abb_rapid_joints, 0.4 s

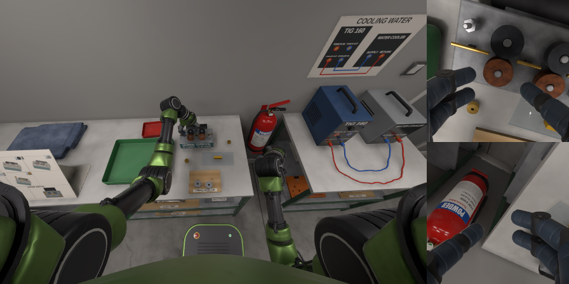R joints -7 -18 134 -42 -72 -112, 461 -258 1041, 45 -4 -89, -49 82 -29, 27, tips 0 -23 145, 12 22 147, -12 22 146. L joints -2 29 74 36 -91 110, 652 140 978, -1 5 -100, 22 -97 -5, 45, tips 0 32 145, 12 -30 146, -12 -31 146. Torso joints 731. Base. Head 0 57. Camera 104 0 1724, 54 0 -84, 0 -100 0
T_ROB_R: MoveAbsJ [-7.2,-17.9,133.8,-42.5,-71.8,-111.9], vmax, fine, tool0;
T_ROB_R: g_MoveTo 27.5;
T_ROB_R: Set_thumb [0.0,-22.7,145.3];
T_ROB_R: Set_index [11.5,21.9,146.6];
T_ROB_R: Set_middle [-11.5,21.8,146.4];
T_ROB_L: MoveAbsJ [-2.3,28.9,74.5,35.5,-91.5,110.0], vmax, fine, tool0;
T_ROB_L: g_MoveTo 45.0;
T_ROB_L: Set_thumb [0.0,31.6,145.2];
T_ROB_L: Set_index [11.5,-30.3,146.5];
T_ROB_L: Set_middle [-11.5,-30.6,146.1];
Set_torso [731.4];
Set_base [0.0,0.0,0.0];
Set_head [0.0,57.1];

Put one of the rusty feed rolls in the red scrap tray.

T_ROB_R: g_MoveTo 27.3;
T_ROB_R: Set_thumb [0.0,-22.6,145.0];
T_ROB_R: Set_index [11.5,22.0,146.6];
T_ROB_R: Set_middle [-11.5,21.9,146.3];
T_ROB_L: MoveAbsJ [-2.2,28.3,69.1,35.6,-86.7,106.4], vmax, fine, tool0;
T_ROB_L: Set_thumb [0.0,31.2,145.1];
T_ROB_L: Set_index [11.5,-29.9,146.4];
T_ROB_L: Set_middle [-11.5,-30.2,146.0];
Set_base [0.0,-0.1,0.0];
Set_head [-0.1,57.0];
